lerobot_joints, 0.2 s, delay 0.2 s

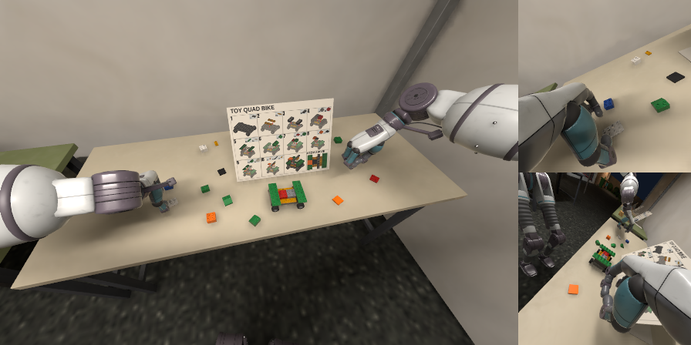R joints 117 59 -100 92 126 -69 -83, 681 -290 128, 1 0 -100, -27 96 0, 0, tips 23 51 131, 33 64 133, 9 55 83. L joints 108 84 -109 141 28 -81 108, 495 382 72, 2 -1 -100, -79 -61 -1, 26, tips 25 -26 134, 25 -90 135, 8 -54 93. Torso joints 419. Base. Head 6 51. Camera 217 8 606, 63 7 -77, 11 -99 0
{"right_j1.pos": 116.7, "right_j2.pos": 59.0, "right_j3.pos": -100.3, "right_j4.pos": 92.2, "right_j5.pos": 125.9, "right_j6.pos": -69.5, "right_j7.pos": -83.2, "right_grip.pos": 0, "right_thumb_x.pos": 23.2, "right_thumb_y.pos": 51.4, "right_thumb_z.pos": 130.7, "right_index_x.pos": 32.9, "right_index_y.pos": 63.6, "right_index_z.pos": 133.1, "right_middle_x.pos": 8.9, "right_middle_y.pos": 54.5, "right_middle_z.pos": 83.1, "left_j1.pos": 108.2, "left_j2.pos": 83.8, "left_j3.pos": -108.5, "left_j4.pos": 141.5, "left_j5.pos": 28.2, "left_j6.pos": -81.2, "left_j7.pos": 107.8, "left_grip.pos": 22, "left_thumb_x.pos": 24.6, "left_thumb_y.pos": -25.8, "left_thumb_z.pos": 133.5, "left_index_x.pos": 24.8, "left_index_y.pos": -89.8, "left_index_z.pos": 135.0, "left_middle_x.pos": 8.1, "left_middle_y.pos": -53.9, "left_middle_z.pos": 93.0, "t1.pos": 418.7, "forward.pos": 0.0, "left.pos": 0.0, "turn_left.pos": 0.0, "pan.pos": 6.3, "tilt.pos": 50.7}

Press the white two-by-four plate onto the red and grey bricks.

{"right_j1.pos": 116.7, "right_j2.pos": 59.1, "right_j3.pos": -100.3, "right_j4.pos": 92.3, "right_j5.pos": 125.8, "right_j6.pos": -69.5, "right_j7.pos": -83.1, "right_grip.pos": 0, "right_thumb_x.pos": 23.1, "right_thumb_y.pos": 49.0, "right_thumb_z.pos": 131.5, "right_index_x.pos": 29.2, "right_index_y.pos": 67.4, "right_index_z.pos": 135.1, "right_middle_x.pos": 8.9, "right_middle_y.pos": 54.7, "right_middle_z.pos": 77.8, "left_j1.pos": 104.7, "left_j2.pos": 82.0, "left_j3.pos": -109.8, "left_j4.pos": 139.6, "left_j5.pos": 24.8, "left_j6.pos": -81.7, "left_j7.pos": 111.5, "left_grip.pos": 22, "left_thumb_x.pos": 24.7, "left_thumb_y.pos": -25.7, "left_thumb_z.pos": 133.5, "left_index_x.pos": 24.8, "left_index_y.pos": -89.7, "left_index_z.pos": 135.0, "left_middle_x.pos": 8.0, "left_middle_y.pos": -54.0, "left_middle_z.pos": 93.1, "t1.pos": 418.7, "forward.pos": 0.0, "left.pos": 0.0, "turn_left.pos": 0.0, "pan.pos": 6.2, "tilt.pos": 50.7}
